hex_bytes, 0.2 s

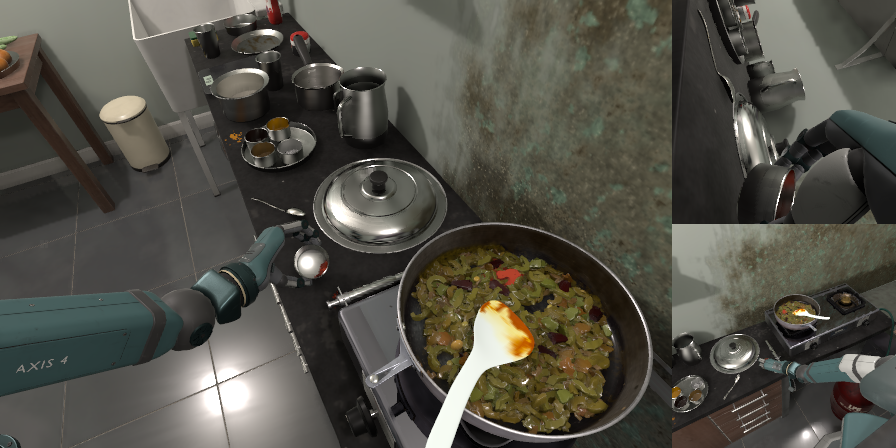R -100 536 400, 62 73 28, 15 -46 88, 50, tips 15 11 124, 21 76 125, 4 76 125. Camera 589, -7 74 66, 100 10 0

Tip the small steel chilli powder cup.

8347F980D89E799671A0C800800800800800800800800800
